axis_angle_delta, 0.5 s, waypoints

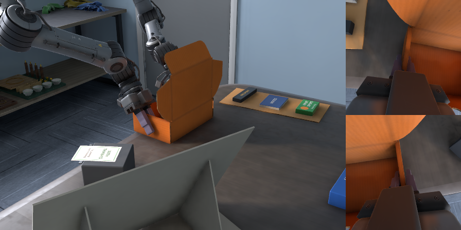R 500 -112 31, 63 -9 -77, -2 -99 10, 17. L 505 115 30, 62 -1 -78, -2 -100 0, 13. Base. Camera 1284 -1003 631, -56 71 -42, 79 61 -3

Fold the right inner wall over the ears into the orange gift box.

right position: 0.0 -0.5 -1.5; rotation: -0.80 -0.56 -0.23 1.3; gripper: 1.5
left position: 0.0 0.1 -0.8; rotation: -0.01 -1.00 -0.01 1.7; gripper: 0.6
base: 0.0 0.0 0.0
